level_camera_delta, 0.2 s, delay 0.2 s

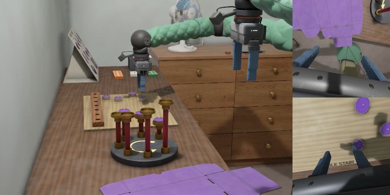R -23 459 1721, 0 100 0, -19 0 98, 56. L 247 223 1002, 0 100 0, -8 0 100, 110. Base. Camera 548, 0 28 96, 100 0 0

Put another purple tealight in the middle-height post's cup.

R507528556501505500500 L500500501 B500500500
